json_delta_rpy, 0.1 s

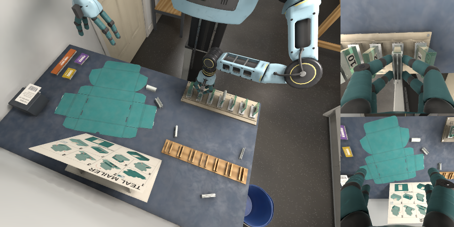R 333 -341 410, 0 0 -100, 0 100 0, 112, tips 19 -66 131, 19 66 131, -19 66 131, -19 -66 131. L 202 80 100, -1 1 -100, -4 -100 -1, 13, tips 18 15 130, 19 -15 130, -19 -13 130, -19 16 130. Base. Camera 736 78 830, -41 -14 -90, -35 94 2

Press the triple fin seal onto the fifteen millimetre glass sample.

{"left": {"position": {"x": -0.4, "y": 0.0, "z": -3.8}, "grip": 0.00}}
